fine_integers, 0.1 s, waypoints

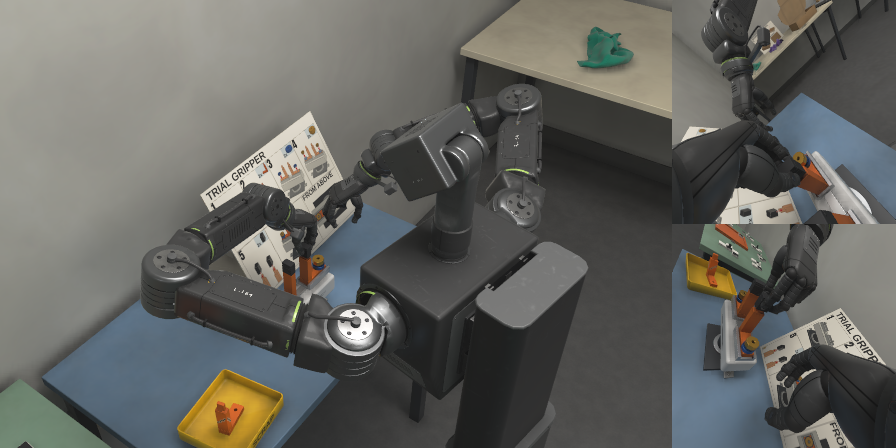R 455 -159 946, 0 0 -100, 58 82 0, 34, tips 12 16 104, 20 62 106, 5 63 106, -8 33 55, -18 32 50. L 431 -14 971, -3 1 -100, -13 99 1, 10, tips 14 -27 105, 18 -50 106, 3 -49 105, -8 -34 55, -18 -33 50. Base. Camera -456 753 2035, 55 -53 -65, -70 -71 -1
45468,-15883,94595,9507,29930,-6,3374,1206,1632,10433,1988,6239,10563,479,6294,10551,-790,3340,5534,-1797,3246,5015,43064,-1374,97056,2000,-31061,-151,972,1376,-2741,10520,1756,-5016,10588,327,-4931,10546,-832,-3387,5524,-1800,-3288,5041,0,0,0

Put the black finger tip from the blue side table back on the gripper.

45484,-15839,94594,9507,29931,-11,3391,1144,1555,10444,1989,6229,10563,478,6288,10555,-794,3339,5542,-1771,3253,4953,43091,-1364,96039,1982,-31124,-255,0,1451,-4533,9880,1699,-3968,10229,393,-4222,10253,-833,-3390,5506,-1782,-3290,5050,-20,12,1
